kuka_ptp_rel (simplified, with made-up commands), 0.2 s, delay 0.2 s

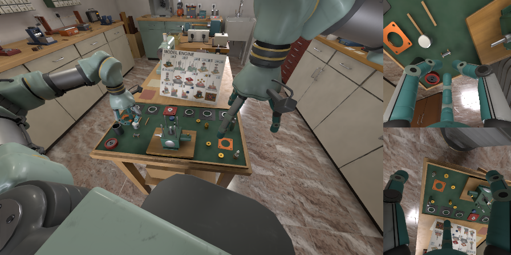R joints 111 14 -76 104 -111 128 140, 382 -3 292, 0 0 -100, 0 100 0, 142, tips 0 -82 147, 71 41 147, -71 41 147. L joints 102 79 -97 112 -124 115 -80, 392 447 123, 0 0 -100, 26 -97 0, 21, tips 0 19 147, 16 -9 147, -16 -9 147. Torso joints 280. Base. Head 22 47. Camera 99 32 534, 63 25 -74, 37 -93 0

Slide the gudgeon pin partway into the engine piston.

R: PTP_REL {A1 0.01, A2 0.01, A3 0.03, A4 0.05, A5 0.01, A6 0.01, A7 0.05}
L: PTP_REL {A1 -1.09, A2 -0.28, A3 -0.09, A4 -0.12, A5 0.09, A6 -1.43, A7 0.88}
L: GRIP(21.8)
